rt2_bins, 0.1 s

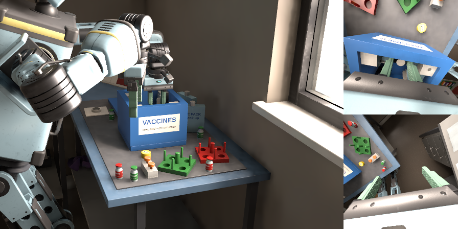R 302 -371 320, 0 0 -100, -25 -97 0, 110. L 443 29 162, 0 0 -100, -100 -9 0, 36. Base. Camera 137 -1450 715, 22 91 -36, 97 -23 3

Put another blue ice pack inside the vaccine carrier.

0 128 128 128 128 128 128 0 129 128 136 128 128 128 172 128 128 128
